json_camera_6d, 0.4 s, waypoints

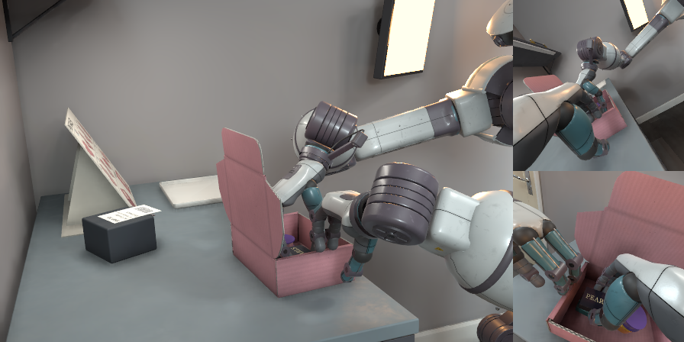R 78 146 1029, 15 99 -3, -92 12 -36, 40, tips 21 25 153, 30 85 155, 6 86 154. L 136 142 935, -12 78 61, 34 61 -72, 50, tips 22 -23 153, 30 -93 155, 6 -94 154. Base. Camera 1283, -5 -97 -22
{"right": {"position": [0.078, 0.146, 1.029], "rotation": [0.354, -0.083, -0.932, -0.924, 0.125, -0.362], "gripper": 0.040, "thumb": [0.021, 0.025, 0.153], "index": [0.030, 0.085, 0.155], "middle": [0.006, 0.086, 0.154]}, "left": {"position": [0.136, 0.142, 0.935], "rotation": [0.934, -0.123, 0.335, 0.338, 0.612, -0.715], "gripper": 0.050, "thumb": [0.022, -0.023, 0.153], "index": [0.030, -0.093, 0.155], "middle": [0.006, -0.094, 0.154]}, "base": [0.000, 0.000, 0.000]}

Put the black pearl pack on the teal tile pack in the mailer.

{"right": {"position": [0.078, 0.149, 1.028], "rotation": [0.351, -0.083, -0.933, -0.924, 0.132, -0.359], "gripper": 0.044, "thumb": [0.021, 0.023, 0.153], "index": [0.030, 0.087, 0.155], "middle": [0.006, 0.088, 0.154]}, "left": {"position": [0.135, 0.152, 0.936], "rotation": [0.936, -0.126, 0.328, 0.338, 0.580, -0.741], "gripper": 0.035, "thumb": [0.021, -0.023, 0.153], "index": [0.030, -0.082, 0.153], "middle": [0.006, -0.095, 0.155]}, "base": [0.000, 0.000, 0.000]}
